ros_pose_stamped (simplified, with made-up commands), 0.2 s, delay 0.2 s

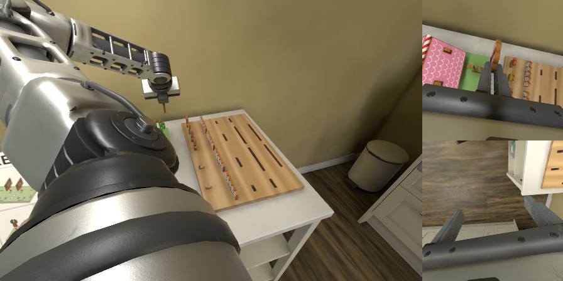R 401 46 347, 0 0 -100, 0 100 0, 110. L 194 718 205, 11 66 -74, 99 -17 0, 7. Base. Head 64 39. Camera 77 77 520, 34 70 -63, 90 -44 0
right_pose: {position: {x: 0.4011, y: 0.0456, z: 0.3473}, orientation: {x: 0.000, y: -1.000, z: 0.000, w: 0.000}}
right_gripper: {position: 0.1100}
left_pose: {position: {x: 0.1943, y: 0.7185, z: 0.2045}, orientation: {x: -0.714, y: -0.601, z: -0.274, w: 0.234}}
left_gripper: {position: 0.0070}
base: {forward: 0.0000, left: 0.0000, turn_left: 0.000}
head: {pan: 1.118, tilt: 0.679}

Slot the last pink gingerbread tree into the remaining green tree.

right_pose: {position: {x: 0.4012, y: 0.0457, z: 0.3475}, orientation: {x: 0.000, y: -1.000, z: 0.000, w: 0.000}}
left_pose: {position: {x: 0.1563, y: 0.7191, z: 0.1821}, orientation: {x: -0.714, y: -0.601, z: -0.273, w: 0.233}}
left_gripper: {position: 0.0003}
base: {forward: -0.0001, left: 0.0000, turn_left: 0.000}
